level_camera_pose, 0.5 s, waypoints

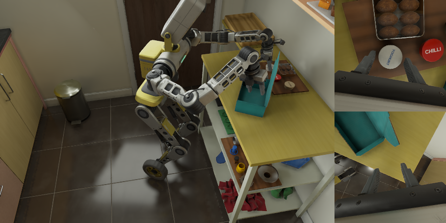R 376 791 884, 35 94 3, 73 -25 -63, 50. L 621 996 1361, 33 94 -11, -31 0 -95, 68. Base. Camera 1043, -3 72 70, 100 4 0
R594698471535594503573475437050 L655749590533594489469500405068 B500500500

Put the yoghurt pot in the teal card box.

L657753590533594489470500405068
